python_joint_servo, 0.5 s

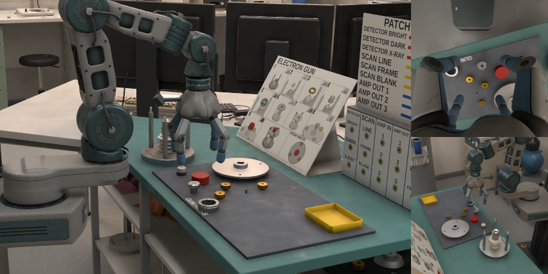R joints -8 -6 -16 133 1 63 -32, 452 75 122, 1 -1 -100, 70 71 0, 117, tips 0 -66 158, 69 0 158, 0 69 158, -67 0 157. Torso joints 586. Base. Camera 216 -1446 625, 16 94 -29, 99 -16 2
arm.servo_j([-0.138, -0.102, -0.286, 2.319, 0.018, 1.104, -0.566])
arm.gripper.move(0.117)
arm.move_thumb(0.000, -0.066, 0.158)
arm.move_index(0.069, 0.000, 0.158)
arm.move_middle(0.000, 0.069, 0.158)
arm.move_ring(-0.067, 0.000, 0.157)
torso.move(0.586)
base.move(0.000, 0.000, 0.000)

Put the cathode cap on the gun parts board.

arm.servo_j([-0.405, -0.165, -0.211, 2.068, 0.006, 1.288, -0.342])
arm.gripper.move(0.075)
arm.move_thumb(0.000, -0.043, 0.158)
arm.move_index(0.047, 0.000, 0.158)
arm.move_middle(0.000, 0.048, 0.158)
arm.move_ring(-0.045, 0.000, 0.157)
